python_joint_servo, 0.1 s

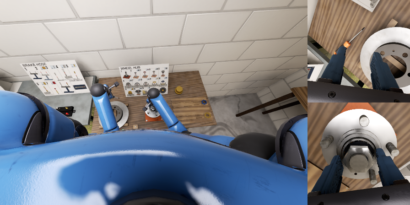R joints -39 6 98 0 -105 65, 386 29 143, 0 0 -100, 44 90 -1, 58. L joints 21 -8 129 0 -97 100, 425 351 246, 39 16 -91, -77 -48 -41, 44. Torso joints 823. Base. Camera 89 5 917, 40 3 -92, 8 -100 0
right.servo_j([-0.676, 0.108, 1.718, -0.003, -1.831, 1.133])
right.gripper.move(0.058)
left.servo_j([0.370, -0.137, 2.259, -0.003, -1.688, 1.743])
left.gripper.move(0.044)
torso.move(0.823)
base.move(0.000, 0.000, 0.000)

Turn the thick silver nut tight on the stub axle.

right.servo_j([-0.675, 0.106, 1.720, 0.000, -1.827, 0.634])
